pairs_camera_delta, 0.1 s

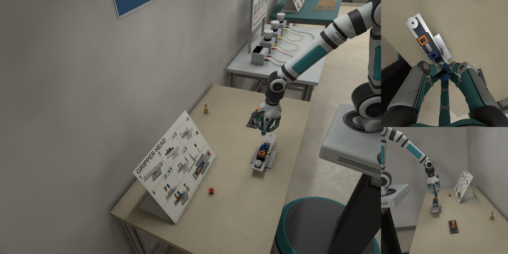R 350 4 1224, -1 74 67, 35 -62 70, 20, tips 0 -19 148, 16 -5 146, 10 15 147, -10 15 147, -16 -5 147. Base. Camera 1004, -9 -76 -64

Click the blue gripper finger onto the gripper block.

position x=+0 y=+26 z=-18 rotation rx=-1.7 ry=+7.7 rz=-0.4 grip=-14 thumb thumb_x=+0 thumb_y=+21 thumb_z=-12 index index_x=-23 index_y=+5 index_z=-15 middle middle_x=-11 middle_y=-23 middle_z=-15 ring ring_x=+10 ring_y=-24 ring_z=-15 little little_x=+26 little_y=+7 little_z=-18 | base forward=+0 left=+0 turn_left=+0.0
